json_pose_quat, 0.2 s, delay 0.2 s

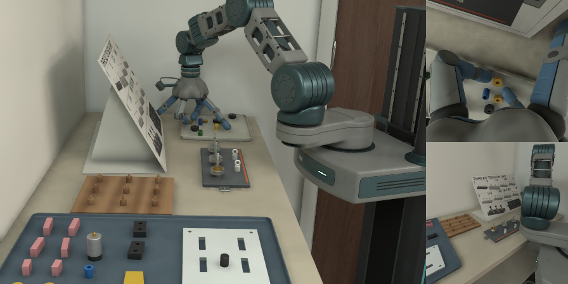R 347 -410 -4, -1 1 -100, -69 -72 0, 31, tips 0 -25 128, 126 0 136, 0 25 128, -125 0 137. Base. Camera 873 1170 504, -34 -89 -32, -94 34 4
{"arm": {"position": [0.347, -0.410, -0.004], "rotation": [0.002, -0.928, 0.373, 0.008], "gripper": 0.031, "thumb": [0.000, -0.025, 0.128], "index": [0.126, 0.000, 0.136], "middle": [0.000, 0.025, 0.128], "ring": [-0.125, 0.000, 0.137]}, "base": [0.000, 0.000, 0.000]}

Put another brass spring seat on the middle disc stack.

{"arm": {"position": [0.346, -0.409, -0.005], "gripper": 0.018, "thumb": [0.000, -0.018, 0.128], "index": [0.124, 0.000, 0.138], "middle": [0.000, 0.018, 0.128], "ring": [-0.124, 0.000, 0.138]}}
